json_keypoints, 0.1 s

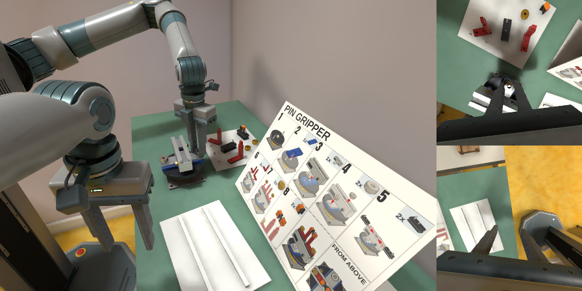R 486 -218 148, 0 1 -100, -100 -5 0, 64. L 572 160 89, 0 0 -100, 82 -57 0, 26. Base. Camera 666 -472 519, -4 84 -55, 100 2 -3
{"right": {"points": [486.0, -219.0, 268.4, 527.8, -216.1, 148.4, 444.0, -220.6, 148.4]}, "left": {"points": [572.2, 159.6, 208.6, 590.9, 147.1, 88.5, 553.3, 173.1, 88.7]}, "base": [0.0, 0.0, 0.000]}

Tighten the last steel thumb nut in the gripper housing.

{"right": {"points": [485.6, -219.2, 268.3, 527.4, -216.3, 148.3, 443.6, -220.8, 148.3]}, "left": {"points": [572.1, 159.6, 208.7, 575.1, 150.4, 88.7, 569.2, 169.8, 88.8]}, "base": [0.0, -0.2, 0.000]}
